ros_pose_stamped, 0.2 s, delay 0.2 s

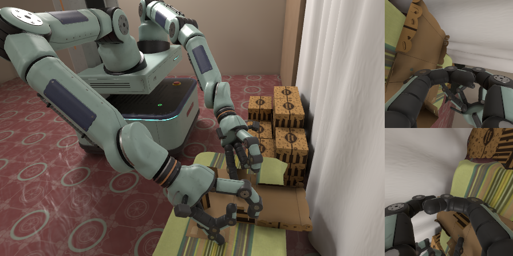R 571 -740 280, 77 1 -64, -63 -11 -77, 46, tips 0 -36 165, 15 -25 119, -15 89 179. L 584 -588 284, 41 -80 -45, 29 -35 89, 43, tips 0 36 165, 15 25 119, -15 -84 180. Camera 589 -1109 723, -24 84 -49, 97 23 -9
right_pose: {position: {x: 0.5713, y: -0.7395, z: 0.2803}, orientation: {x: -0.674, y: 0.603, z: -0.315, w: 0.288}}
right_gripper: {position: 0.0458}
right_thumb: {thumb_x: 0.0000, thumb_y: -0.0363, thumb_z: 0.1654}
right_index: {index_x: 0.0152, index_y: -0.0253, index_z: 0.1189}
right_middle: {middle_x: -0.0152, middle_y: 0.0892, middle_z: 0.1786}
left_pose: {position: {x: 0.5836, y: -0.5880, z: 0.2836}, orientation: {x: 0.816, y: 0.240, z: 0.098, w: 0.517}}
left_gripper: {position: 0.0429}
left_thumb: {thumb_x: 0.0000, thumb_y: 0.0359, thumb_z: 0.1651}
left_index: {index_x: 0.0152, index_y: 0.0252, index_z: 0.1189}
left_middle: {middle_x: -0.0152, middle_y: -0.0842, middle_z: 0.1803}

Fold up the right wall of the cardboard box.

right_pose: {position: {x: 0.5722, y: -0.7326, z: 0.2918}, orientation: {x: -0.673, y: 0.603, z: -0.313, w: 0.291}}
right_gripper: {position: 0.0469}
right_thumb: {thumb_x: 0.0000, thumb_y: -0.0362, thumb_z: 0.1653}
right_index: {index_x: 0.0152, index_y: -0.0254, index_z: 0.1195}
right_middle: {middle_x: -0.0152, middle_y: 0.0901, middle_z: 0.1782}
left_pose: {position: {x: 0.5838, y: -0.5881, z: 0.2793}, orientation: {x: 0.814, y: 0.240, z: 0.099, w: 0.519}}
left_gripper: {position: 0.0462}
left_thumb: {thumb_x: 0.0000, thumb_y: 0.0360, thumb_z: 0.1651}
left_index: {index_x: 0.0152, index_y: 0.0252, index_z: 0.1187}
left_middle: {middle_x: -0.0152, middle_y: -0.0907, middle_z: 0.1780}
